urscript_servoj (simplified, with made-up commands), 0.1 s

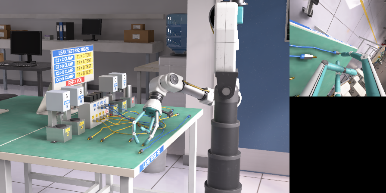R joints -8 9 -40 124 26 -78 -34, 335 133 38, 14 66 -74, 15 73 67, 49, tips 0 53 154, 17 10 199, -17 10 199. Torso joints 467. Base. Camera -22 1854 562, 19 -96 -18, -98 -20 0
servoj([-0.1346, 0.1639, -0.7022, 2.1716, 0.4560, -1.3528, -0.5959])
rq_move(184)
set_thumb([0.000, 0.053, 0.154])
set_index([0.017, 0.010, 0.199])
set_middle([-0.017, 0.010, 0.199])
set_torso([0.467])
set_base([0.000, 0.000, 0.0000])

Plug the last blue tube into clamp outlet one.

servoj([-0.1389, 0.1794, -0.7064, 2.1130, 0.4680, -1.2899, -0.6407])
set_index([0.017, 0.009, 0.200])
